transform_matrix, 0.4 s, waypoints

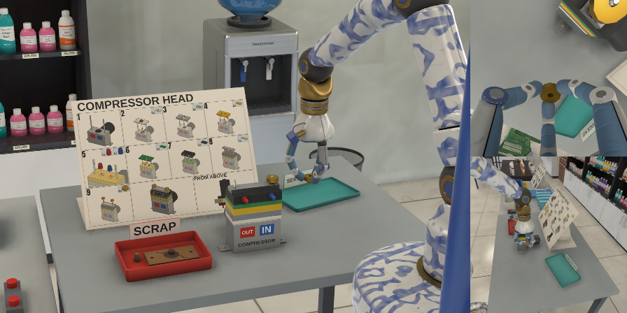R 501 -1 140, 1 -1 -100, 99 -11 1, 20, tips 0 -17 146, 17 10 146, -16 9 146. Base. Camera -753 1001 797, 79 -50 -36, -54 -84 1
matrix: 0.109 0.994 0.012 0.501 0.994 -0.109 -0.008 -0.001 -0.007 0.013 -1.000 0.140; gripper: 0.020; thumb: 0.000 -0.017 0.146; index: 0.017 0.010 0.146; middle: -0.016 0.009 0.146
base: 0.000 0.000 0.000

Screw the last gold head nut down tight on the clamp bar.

matrix: -0.383 0.924 0.007 0.519 0.924 0.383 -0.005 0.128 -0.008 0.004 -1.000 0.227; gripper: 0.006; thumb: 0.000 -0.008 0.142; index: 0.005 0.003 0.139; middle: -0.003 0.002 0.139
